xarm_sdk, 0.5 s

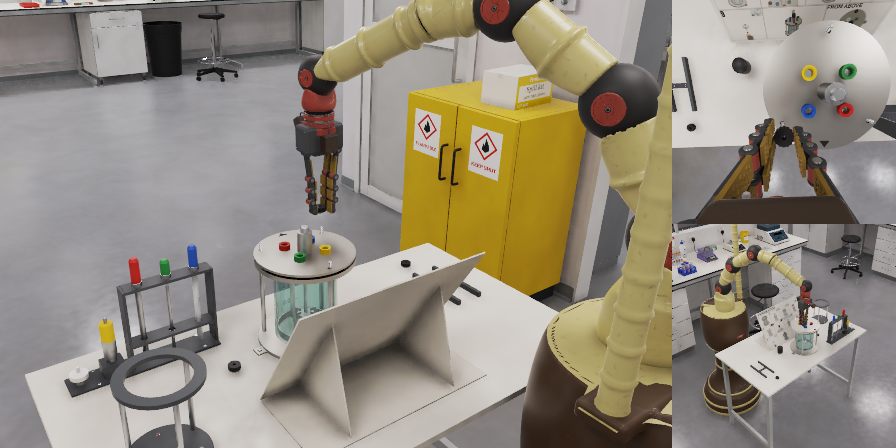R 687 209 284, -1 -1 -100, 0 100 -1, 24. Base. Camera -375 920 810, 74 -53 -41, -58 -82 1
arm.set_servo_cartesian([687.1, 208.7, 284.3, -179.6, -0.8, 179.7])
arm.set_gripper_position(158)
base.move(0.0, 0.0, 0.0)

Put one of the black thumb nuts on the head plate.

arm.set_servo_cartesian([688.0, 207.5, 271.4, -179.7, -0.9, 179.6])
arm.set_gripper_position(1)
